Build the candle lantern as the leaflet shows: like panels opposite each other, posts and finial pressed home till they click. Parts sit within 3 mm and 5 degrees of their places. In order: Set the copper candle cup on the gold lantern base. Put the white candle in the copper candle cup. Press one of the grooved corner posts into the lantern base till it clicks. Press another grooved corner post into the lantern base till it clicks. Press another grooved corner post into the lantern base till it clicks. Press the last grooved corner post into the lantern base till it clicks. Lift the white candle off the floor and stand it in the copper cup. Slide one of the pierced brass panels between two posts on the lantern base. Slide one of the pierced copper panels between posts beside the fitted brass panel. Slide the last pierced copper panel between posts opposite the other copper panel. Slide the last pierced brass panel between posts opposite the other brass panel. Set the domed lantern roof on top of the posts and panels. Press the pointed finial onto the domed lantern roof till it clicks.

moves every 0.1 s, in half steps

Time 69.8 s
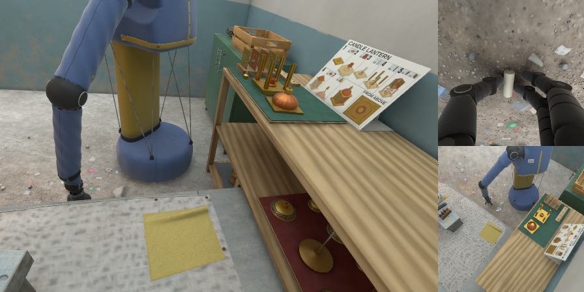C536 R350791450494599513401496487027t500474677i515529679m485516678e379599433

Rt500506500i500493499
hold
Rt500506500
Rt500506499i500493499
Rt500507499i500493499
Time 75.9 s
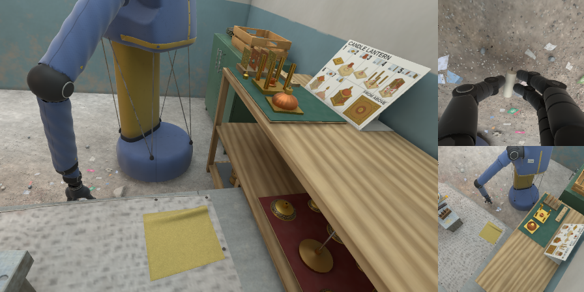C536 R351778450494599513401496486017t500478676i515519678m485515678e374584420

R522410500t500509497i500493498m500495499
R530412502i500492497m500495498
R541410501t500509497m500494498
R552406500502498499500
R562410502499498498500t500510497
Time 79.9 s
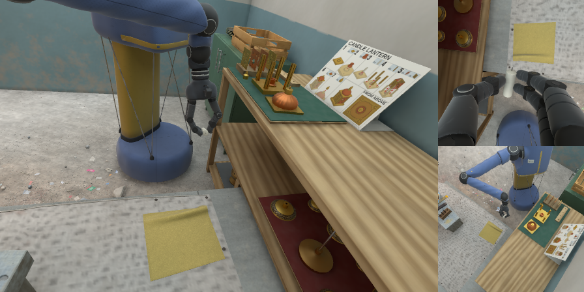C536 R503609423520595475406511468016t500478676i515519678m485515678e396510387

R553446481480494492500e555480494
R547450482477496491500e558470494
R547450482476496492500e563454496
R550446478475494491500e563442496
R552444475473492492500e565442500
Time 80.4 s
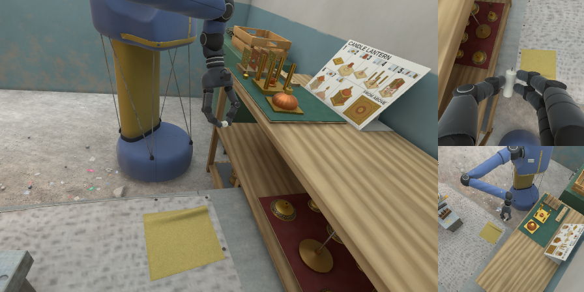C536 R516597417527588461408511461016t500478676i515519678m485515678e410499386

R559432467469492489500e570438504
R568422462467492488500e569432507
R566428459467492488500e564440510
R569426459466492486500e566428513
R569434459464492487500e571418519
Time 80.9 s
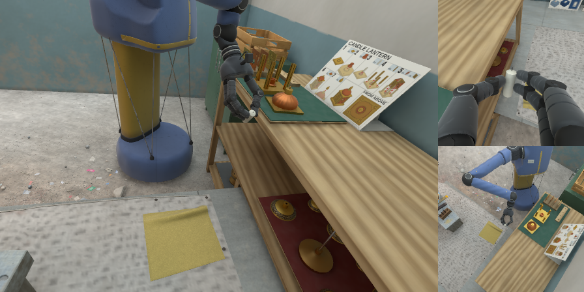C536 R535577405541568439413508451016t500478676i515519678m485515678e425481388

R573440459464490487500e569438520
R577450462464490487500e562474515
R580462463464492487500e560498511
R580482467465494489500
R579498474468496490500e581538512
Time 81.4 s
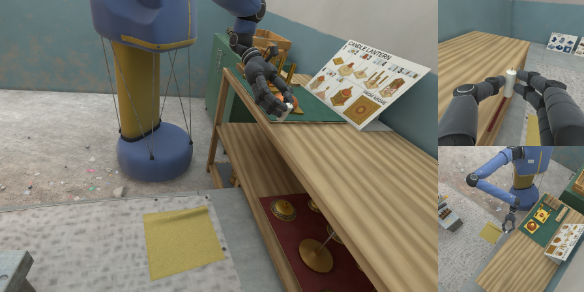C536 R557565393552541425418499443016t500478676i515519678m485515678e442473393

R581516482470496491500
R577532487470496491500e582552514
R568542492470498491500e582548523
R552550495476498492500e586522530
R534550500487498496500
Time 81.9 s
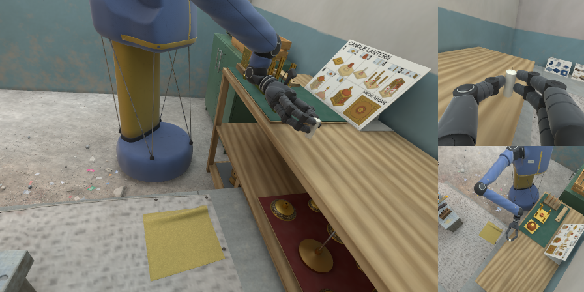C536 R575572388555519419418491443016t500478676i515519678m485515678e461486397

R519546506495498498500
R508534507
R501522506
R499510507
R498504505
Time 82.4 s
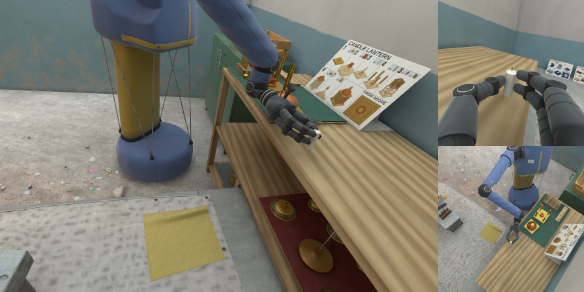C536 R579581388556514418419489443016t500478676i515519678m485515678e469485400

hold
hold
hold
Rt500510495i500493498
R497498506
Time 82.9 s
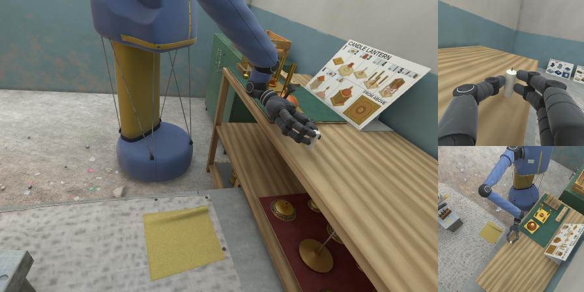C536 R579581388556515418419489443016t500479676i515519678m485515678e469485400

R497498508
hold
hold
hold
R504506503
R508514503503500501500
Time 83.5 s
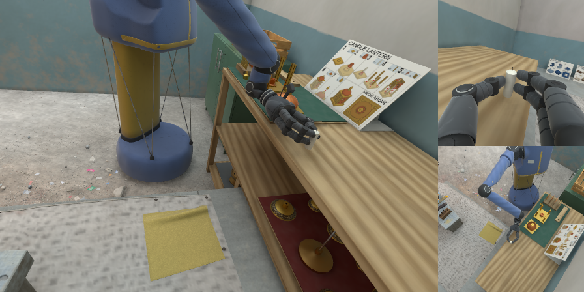C536 R580582388556515418419489443016t500479675i515519678m485515678e470486400

R508514503
R504512503
R501512502
R499510503
hold
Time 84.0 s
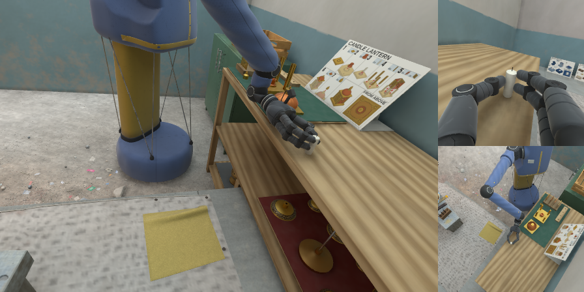C536 R581586388556516419419490442016t500479675i515519678m485515678e473485402

R498500505
hold
hold
R497500504
hold
R499502503
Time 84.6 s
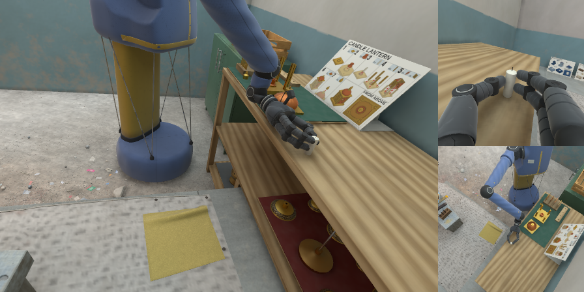C536 R581587388556516419419490442016t500479675i515519678m485515678e474485402

hold
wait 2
R497498504
hold
R497500504
R497502504
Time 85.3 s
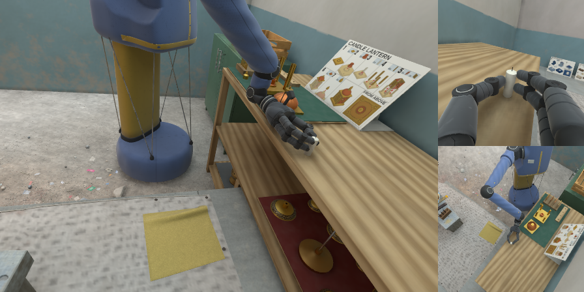C536 R581587388556516419419490442016t500479675i515519678m485515678e474485403

R499502503
R499502503
hold
Rt500509497
hold
hold
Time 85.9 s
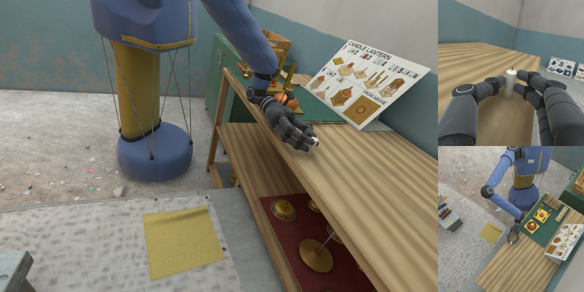C536 R581588388556516419419490442016t500479675i515519678m485516678e474486403

Rt500505499i500496499m500497499
Rt500501500i500499500m500500501
Rt500499500i500502500m500502500
Rt500497500i500503500m500503500
Rt500496499i500504499m500504499
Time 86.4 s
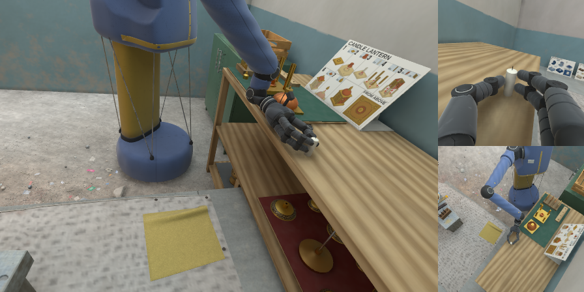C536 R581588388556516419419490442021t500476676i515522678m485518678e475486403

Rt500491500i500509500m500512500
Rm500512500
Rt500495501
Ri500503500
hold
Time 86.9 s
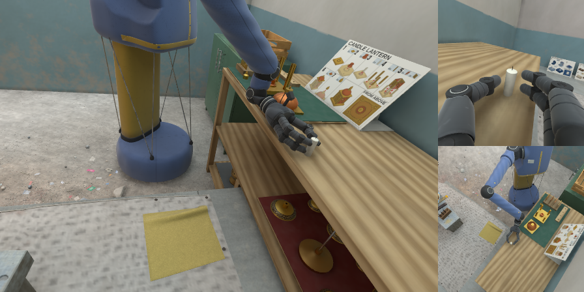C536 R581588388556516419419490442040t500468676i515530678m485530678e475485403

R498486505505500504500
R495466507515502510500e479468495
R496452509523502517500e450472479
R495452507528502519500e441482474
R498458505529502521500e449492480
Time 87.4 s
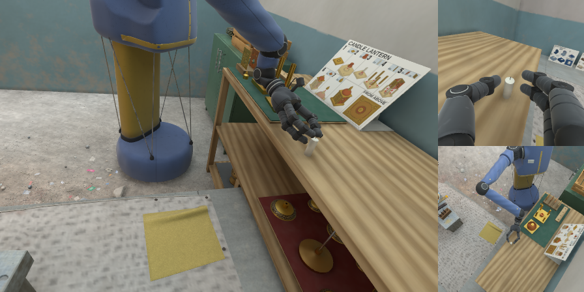C536 R580580389551537422419490442040t500468676i515531678m485530678e464481399

R501470502530502523500e463498485
R504478498532502522500e478488493
R504484498531502520500
R504484498529502521500
R503488496530502523500e508478507
